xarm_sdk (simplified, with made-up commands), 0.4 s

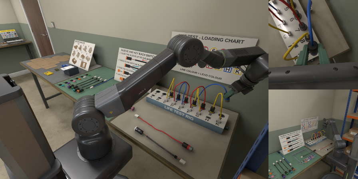R 665 -380 180, 17 41 -90, 93 -38 0, 22. Base. Camera -144 -414 605, 65 56 -51, 65 -76 -2
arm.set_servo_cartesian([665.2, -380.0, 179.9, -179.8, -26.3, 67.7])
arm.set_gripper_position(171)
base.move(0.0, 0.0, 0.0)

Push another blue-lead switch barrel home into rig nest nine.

arm.set_servo_cartesian([660.2, -392.9, 118.6, -180.3, -48.0, 67.9])
arm.set_gripper_position(0)
